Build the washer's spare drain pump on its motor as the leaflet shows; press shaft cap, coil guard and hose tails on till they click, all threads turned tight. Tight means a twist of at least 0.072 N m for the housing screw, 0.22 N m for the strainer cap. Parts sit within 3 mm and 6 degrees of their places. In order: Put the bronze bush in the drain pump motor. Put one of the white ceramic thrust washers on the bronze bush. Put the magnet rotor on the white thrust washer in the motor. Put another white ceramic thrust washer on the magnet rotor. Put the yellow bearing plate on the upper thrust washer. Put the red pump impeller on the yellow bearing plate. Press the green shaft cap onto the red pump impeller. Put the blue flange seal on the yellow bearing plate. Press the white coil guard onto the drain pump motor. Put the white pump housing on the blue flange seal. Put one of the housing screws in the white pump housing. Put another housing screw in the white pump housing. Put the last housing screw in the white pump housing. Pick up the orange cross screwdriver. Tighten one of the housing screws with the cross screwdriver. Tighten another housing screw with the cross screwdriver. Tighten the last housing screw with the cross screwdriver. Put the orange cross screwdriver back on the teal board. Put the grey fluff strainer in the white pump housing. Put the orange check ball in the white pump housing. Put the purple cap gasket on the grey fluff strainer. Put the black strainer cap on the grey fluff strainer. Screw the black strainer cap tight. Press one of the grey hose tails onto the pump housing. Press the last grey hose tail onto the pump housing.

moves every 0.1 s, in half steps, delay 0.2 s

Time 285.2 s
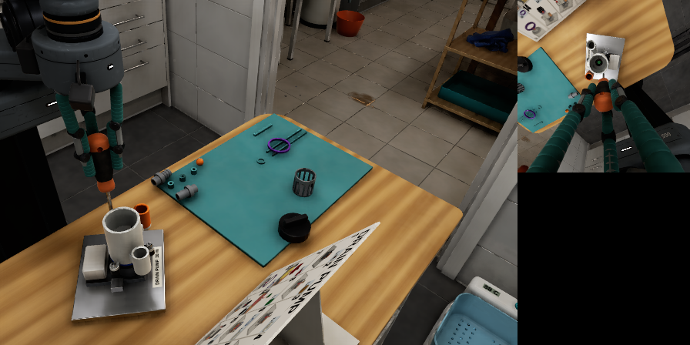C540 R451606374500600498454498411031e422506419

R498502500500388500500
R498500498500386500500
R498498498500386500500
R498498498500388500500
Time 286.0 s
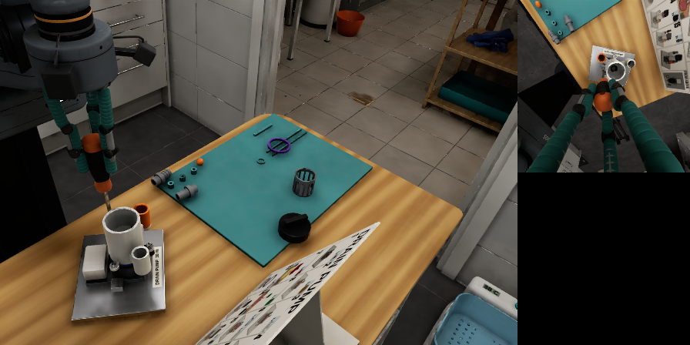C540 R450606374502600499594498466031e417506417

R502500496500388500500
R502500498500386500500
R502500498500386500500
R502500500500388500500
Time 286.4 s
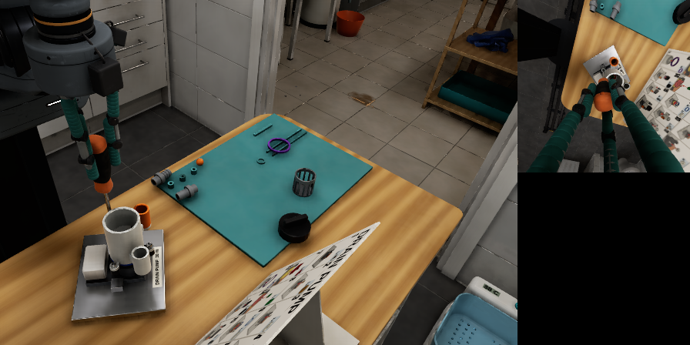C540 R450606373501600501587498550031e417506414

R502500500500388500500
R502500500500386498500
R502500502500386498500
R502500502500388500500e492500484
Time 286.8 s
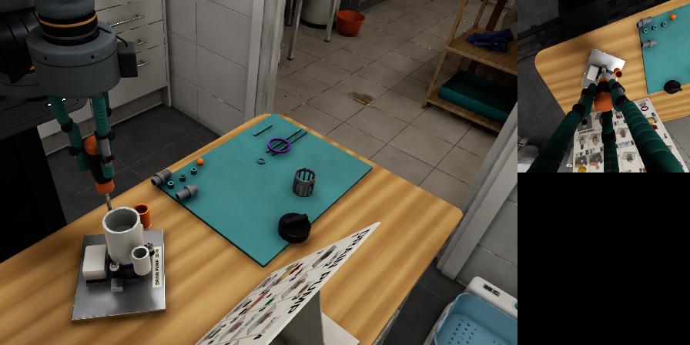C540 R451606373500600501518499598031e414506410

R502500502500388500500
R502498502500386500500
R500500500500394500500
R500508500500434500500
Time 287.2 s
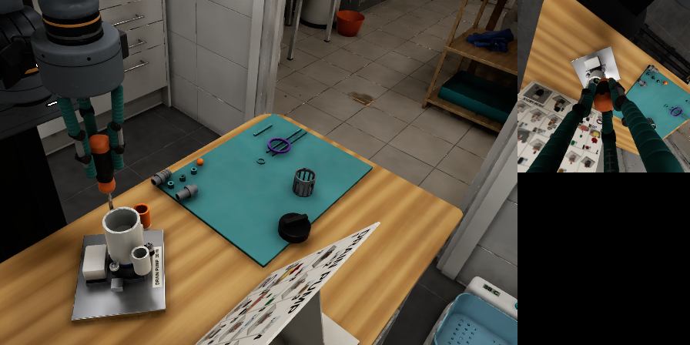C540 R451606373499600501436498577031e411506406

R500516502500486500500
R502512500500546500500
R500504498500592500500
R500504496500610500500
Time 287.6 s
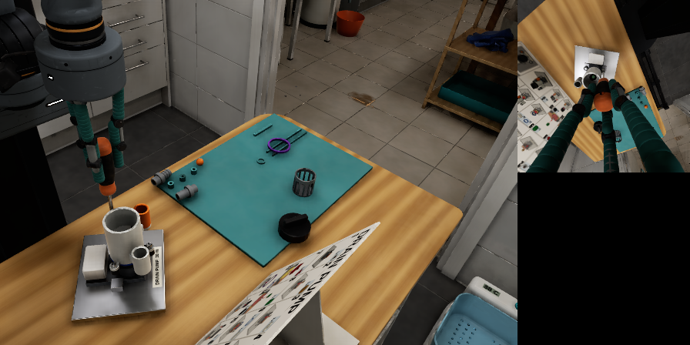C540 R451608374498600501415498552031e410506403

R498504498500614500500
R498504498500616500500
R498504498500614500500e516500526
R498502498500614500500
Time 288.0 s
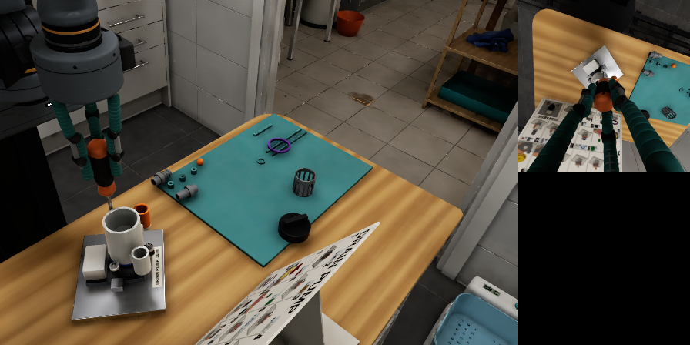C540 R451608373500600502480498598031e413506406

R498502500498616502500
R498502500498616502500
R498504500498616500500
R498504500500614500500
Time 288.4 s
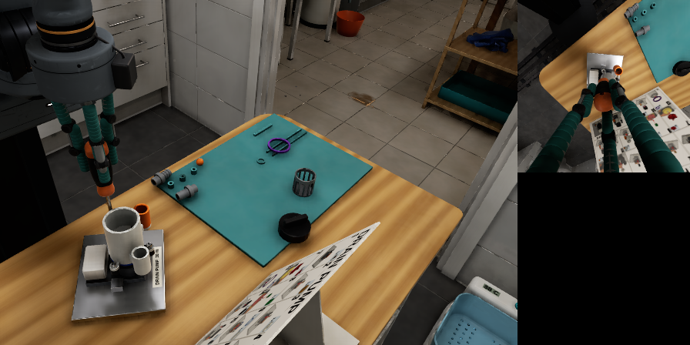C540 R450608373501600502562498578031e416506411

R498504500500614500500
R500504500500616502500
R500504502498614502500
R500504502498614502500
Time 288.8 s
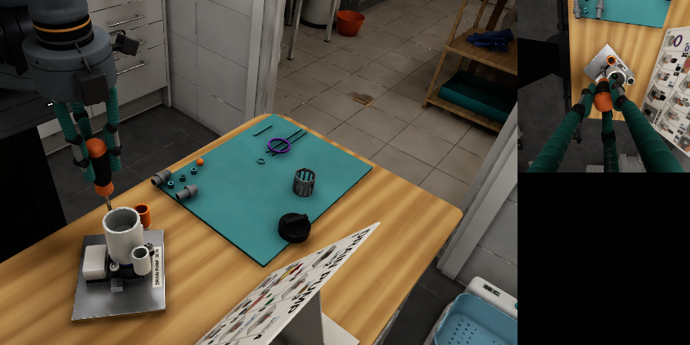C540 R450608374503600501600497503031e418506415

R500504500500616500500
R500504500500614500500
R502504500500614502500
R502504502500616502500
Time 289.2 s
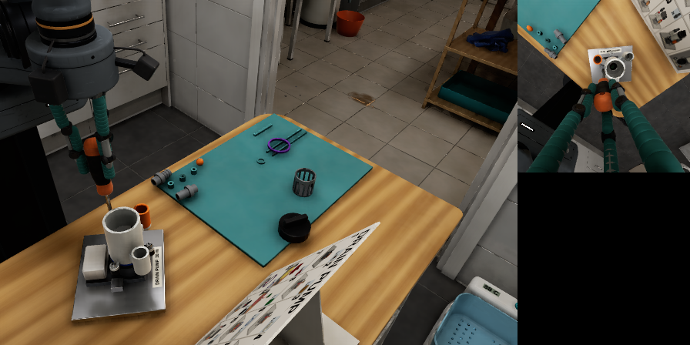C540 R450608374502600499566498425031e420506418

R502504500500616502500
R502504500500614500500
R502504500500606500500
R502504500500568500500
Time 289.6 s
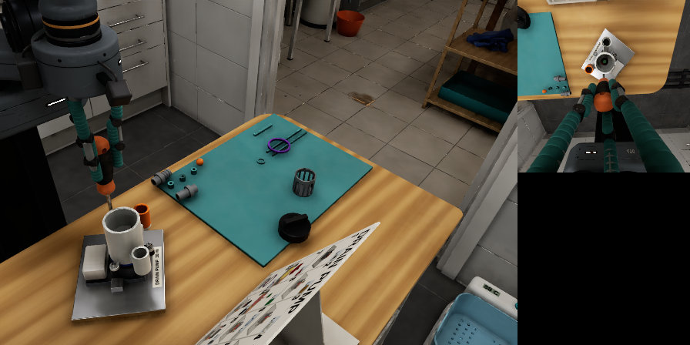C540 R451608374500600499486499401031e422506419

hold
R500504500500504500500
hold
R500502500
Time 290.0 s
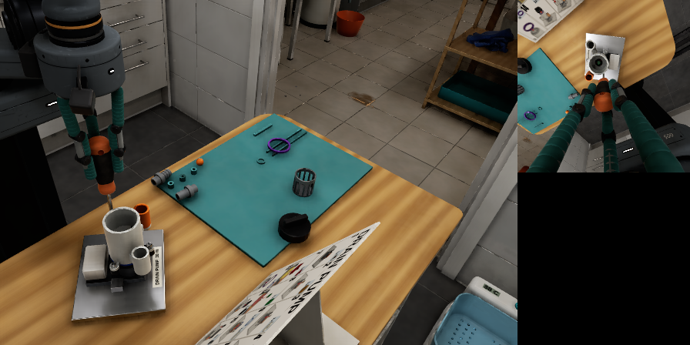C540 R451608374500600499449499414031e423506419

R500494500
R500486500500494500500
R498488500498454500500
R498496500498410500500
R498500500500390500500
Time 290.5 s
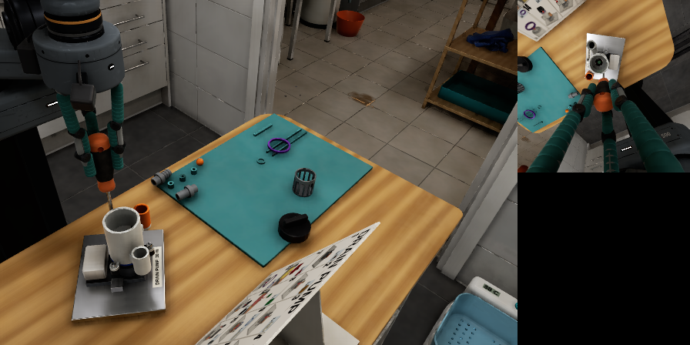C540 R451606374500600498454498411031e422506420

R498500498500386500500
R496500498500386500500
R496500498500388500500
R498500498500388500500
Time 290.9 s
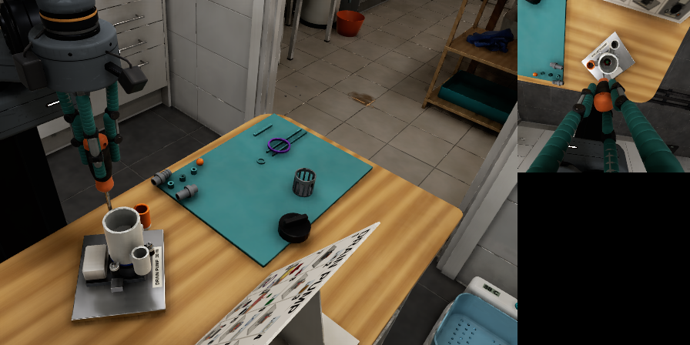C540 R450606374501600498535498406031e420506420

R500500498500386500500
R500500498500386500500e498500490
R500500498500388500500
R502498498500388500500
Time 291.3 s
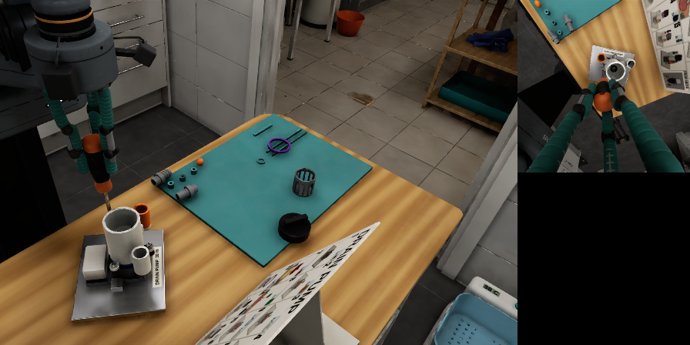C540 R450606374502600499594498466031e418506418

R500500496500386500500
R500500496500386500500
R502500498500386500500
R504500500500386500500
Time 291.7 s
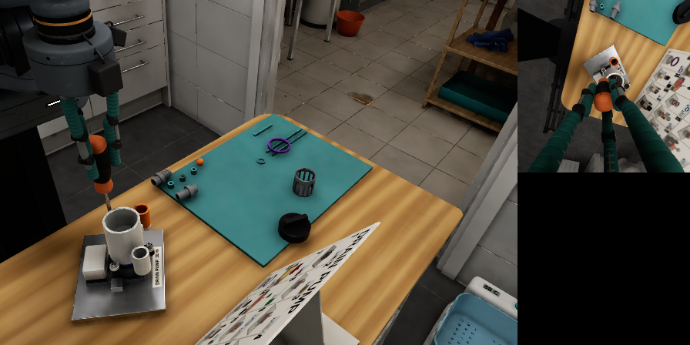C540 R450606373502600501587498550031e417506415

R502500500500386500500
R502500500500388500500
R502500502500388500500
R502500502500388500500
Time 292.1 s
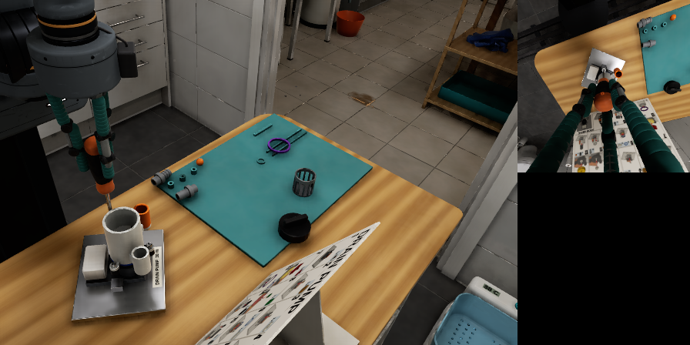C540 R451606373500600501517499598031e414506410

R502498502500388498500
R502498502502386498500e488500484
R502500502500394500500
R502510502500434500500
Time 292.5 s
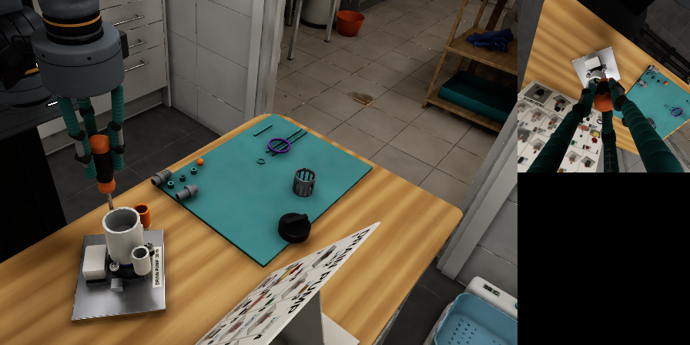C540 R451606373499600501436499577031e411506406

R500516500500486500500
R498510498500546500500
R500504498500592500500
R500502498500612500500
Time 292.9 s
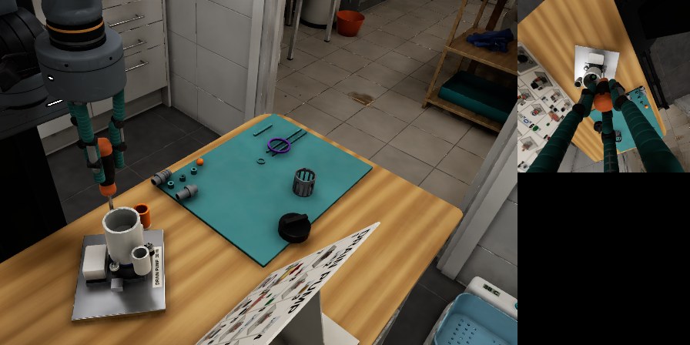C540 R451608374499600501415498552031e411506403

R500502498500616500500
R498502498500614500500
R498502498500616500500
R498502498500616500500
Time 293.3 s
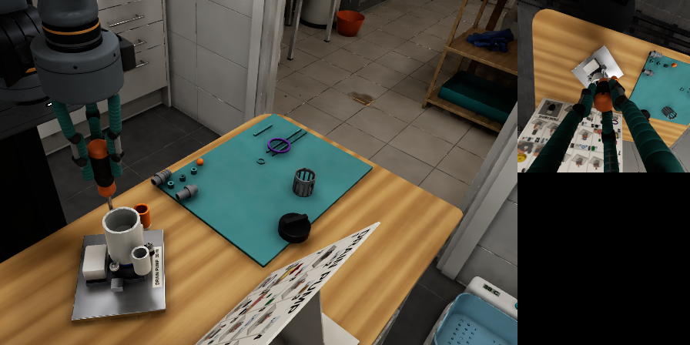C540 R451608373500600502481498598031e413506407

R498502500500616500500
R498502500500616500500
R498502500500614500500
R498502500500614500500
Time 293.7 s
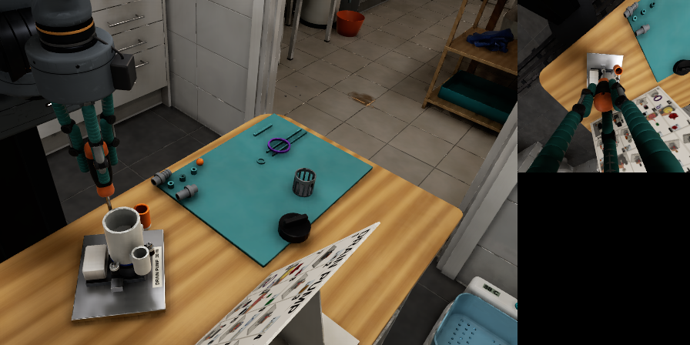C540 R450608373502600502563497577031e416506410

R500502502500616502500
R500502502498616502500
R500502502498616500500
R500502502500616500500
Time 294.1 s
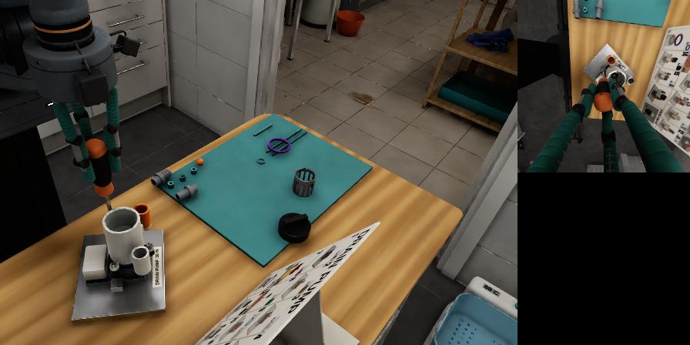C540 R450608374502600501600498502031e418506414

R502502500500616500500
R502502500500614502500
R502502502500614502500
R502502502498614500500
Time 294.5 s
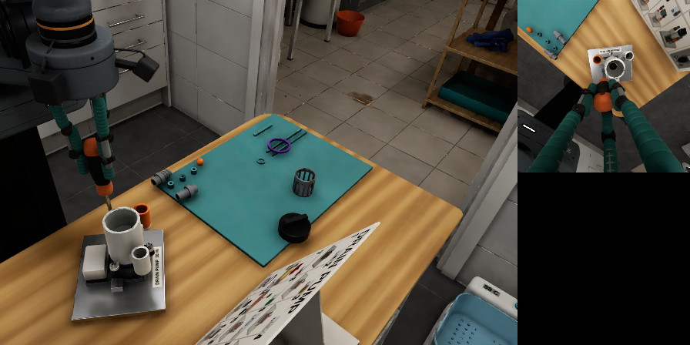C540 R450608374502600500565498424031e420506417

R502504500498616500500
R502504500500616500500
R502502498500608500500
R502502498500566500500
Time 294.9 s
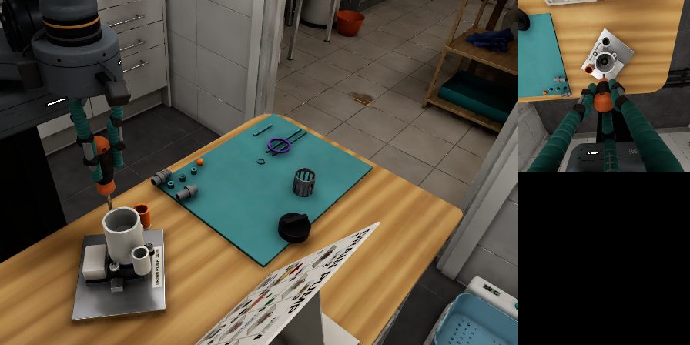C540 R451608375500600498484498401031e422506419

hold
hold
hold
R500494500
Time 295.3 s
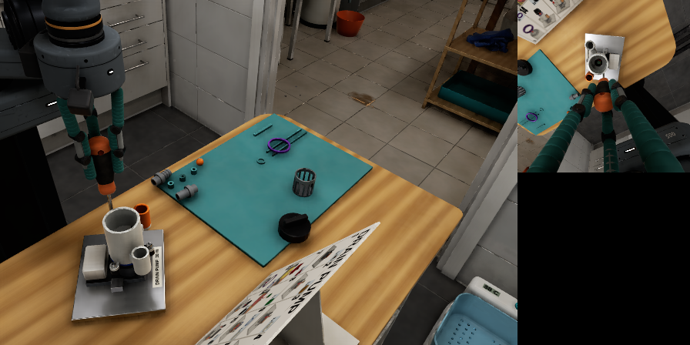C540 R451608375500600499447499415031e423506419

R500488500500494500500
R498490500498454500500
R498496500498408500500
R498498500500390500500
R498498498500388500500
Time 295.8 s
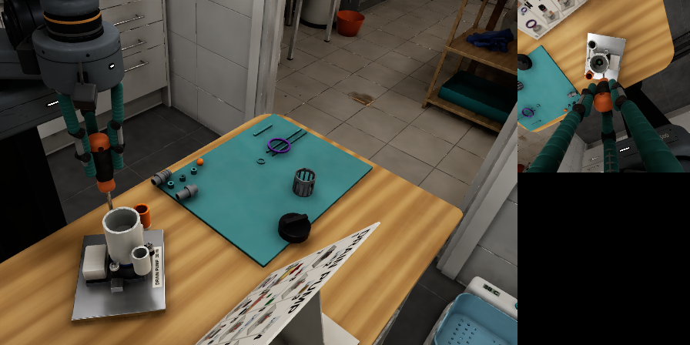C540 R451606374500600498460498408031e422506420

R496500498500388500500
R496500498500386500500
R498500498500386500500e498500494
R500500496500388500500
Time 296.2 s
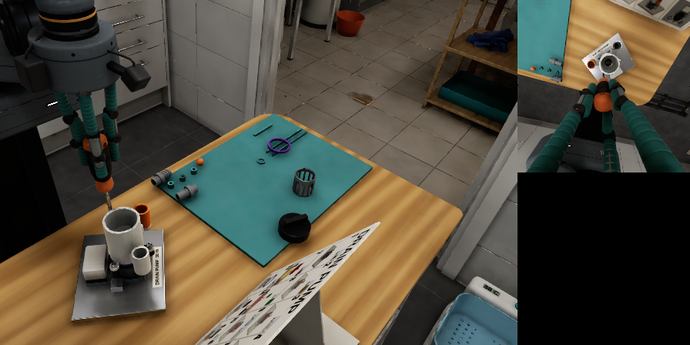C540 R450606374501600498543498410031e420506419

R500500498500386500500
R500500498500386500500
R500500498500388500500
R500500498500388500500
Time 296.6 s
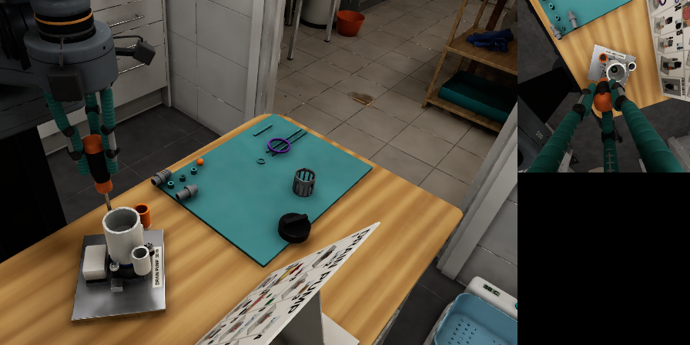C540 R450606374502600500597498475031e419506417

R502500498500386500500
R504500498500386498500
R502500498500386498500
R502498498500388500500
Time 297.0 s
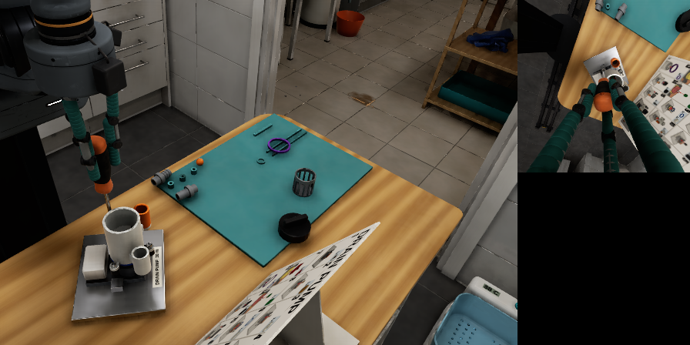C540 R450606373501600501582498557031e417506414

R502498500500388500500
R504500502500388500500
R502500502500386500500
R502500502500386500500e492500486
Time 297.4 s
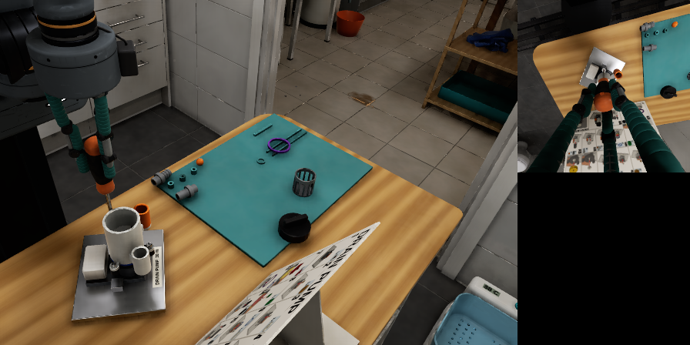C540 R451606373500600502509498600031e414506409

R502500502500386500500
R502502502500396500500
R500508502500436500500
R500514500500486498500
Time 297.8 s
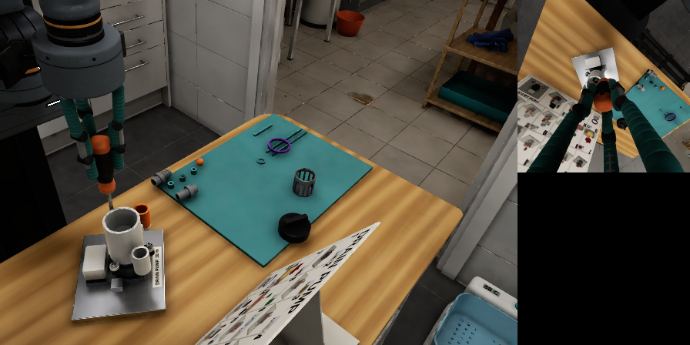C540 R451606373498600501429498571031e411506405

R500510500500544498500
R500504498500592500500
R500504498500610500500
R498504498502614500500
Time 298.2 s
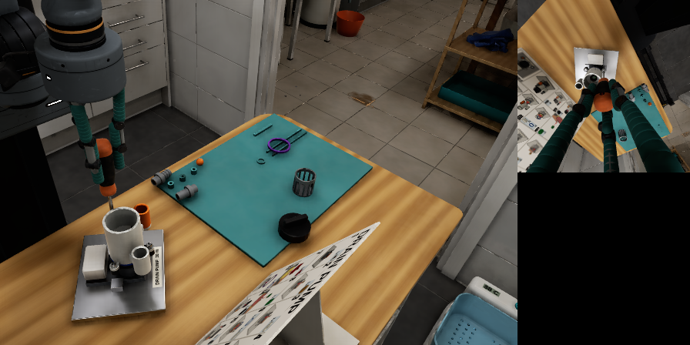C540 R451608374499600501420499561031e411506404

R498504498500616500500
R498504498500614500500
R498504498500614500500
R498504500500616500500
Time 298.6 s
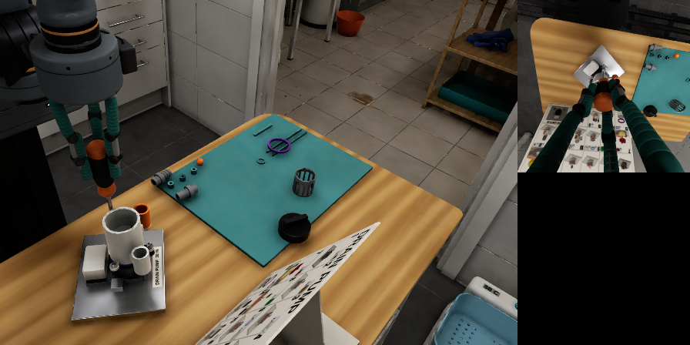C540 R451608373500600502493498600031e414506408

R498504500500616500500
R498504500500616500500
R500504502500614500500
R500504502500614500500
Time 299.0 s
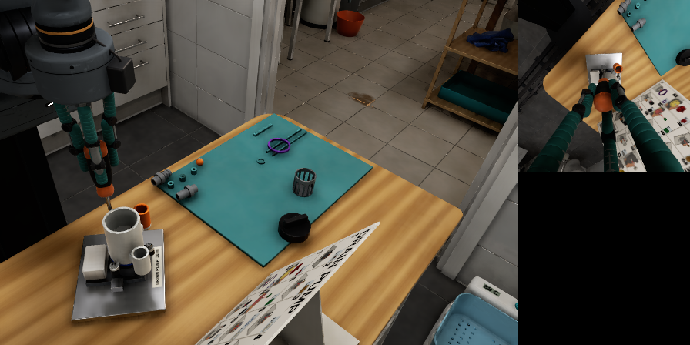C540 R450608373502600502572497569031e416506411

R500504502500614500500
R500504502500616500500
R502504502500616500500
R502504502500616502500
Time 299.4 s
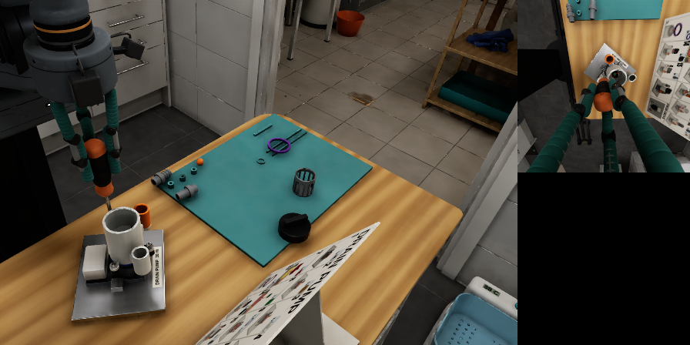C540 R450608374502600501600498491031e418506415

R502504502500614502500
R502504502498614500500
R502504500498616500500
R502504500500616500500
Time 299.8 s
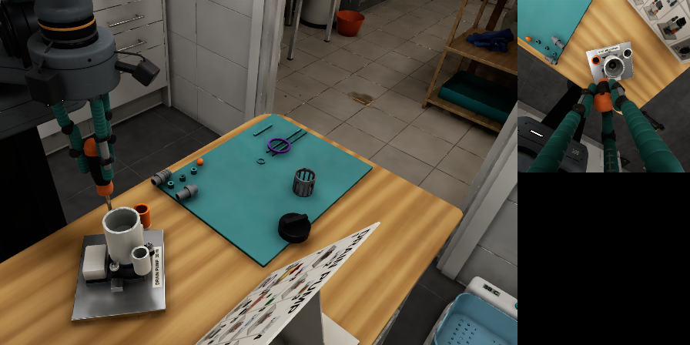C540 R450608374501600499557499418031e421506418

R502504498500614500500
R502504498500606500500
R502504498500568502500
hold
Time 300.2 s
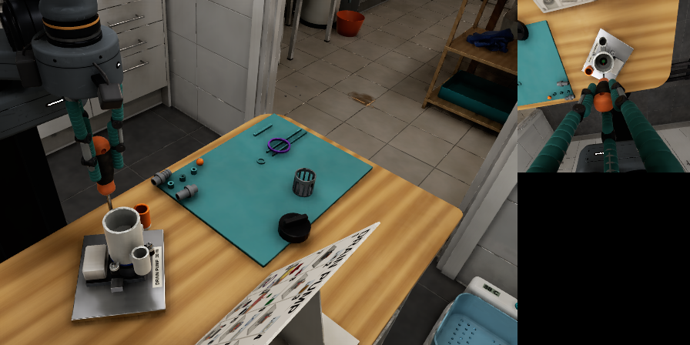C540 R451608375500600499474499403031e422506419

R500504500
hold
R498502500
R500494500
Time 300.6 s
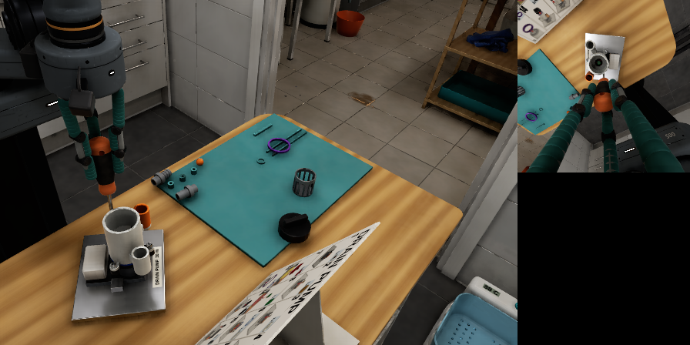C540 R451608374499600499447499415031e423506419

R500488500500494500500
R498488500498452500500
R496494500498408500500
R496500500500390500500
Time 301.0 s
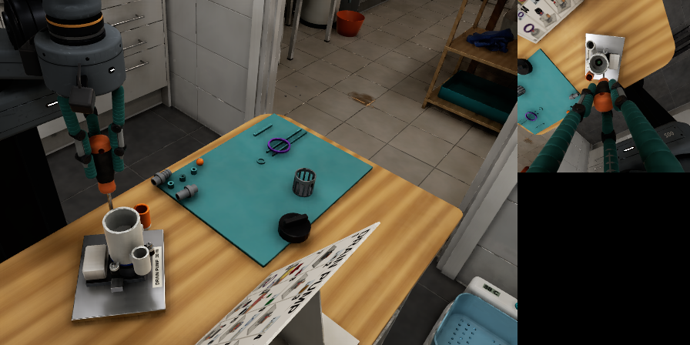C540 R451607375499600498449498414031e423506420

R498500498500388500500
R498500498500388500500
R498500498500388500500e498500496
R498500498500386500500
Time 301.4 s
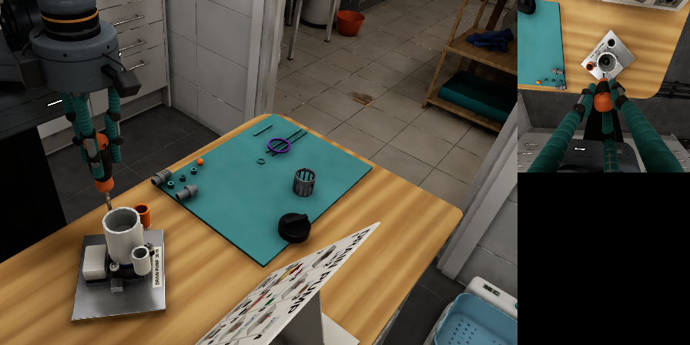C540 R450606374501600498523498403031e420506420

R498500498500386500500
R498500496500388500500
R500500496500388500500
R502500498500386500500
